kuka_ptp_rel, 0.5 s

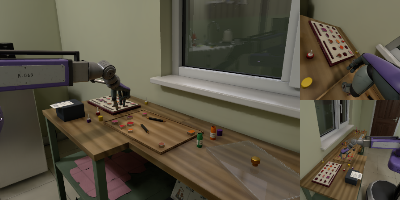R joints -20 84 50 19 -49 -31, 626 270 74, 3 3 -100, 74 67 4, 37, tips 15 21 122, 24 74 123, 7 73 123, -8 32 78, -18 32 70. Torso joints 584. Base. Camera 307 -787 429, 40 87 -29, 90 -43 -3

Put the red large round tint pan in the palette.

PTP_REL {A1 11.73, A2 -1.30, A3 4.1, A4 11.92, A5 -9.54, A6 -25.43}
